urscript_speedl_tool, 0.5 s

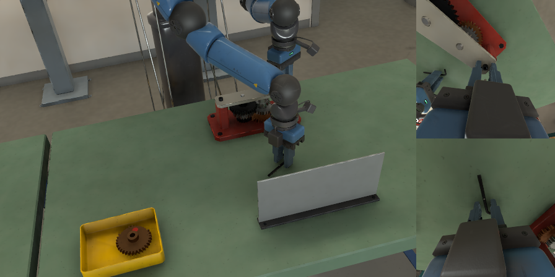R 128 791 869, 0 100 0, -71 0 71, 24. L 158 693 1094, 0 100 0, 72 0 70, 21. Base. Camera 807, -6 63 78, 100 10 0

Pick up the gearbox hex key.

speedl(in_tool([0.000, 0.000, 0.007, 0.01, 0.00, 0.00]), a=5) # right
rq_move(255) # right
speedl(in_tool([0.000, 0.000, 0.000, 0.00, 0.00, 0.00]), a=5) # left
rq_move(198) # left
set_base([0.000, 0.000, 0.000])
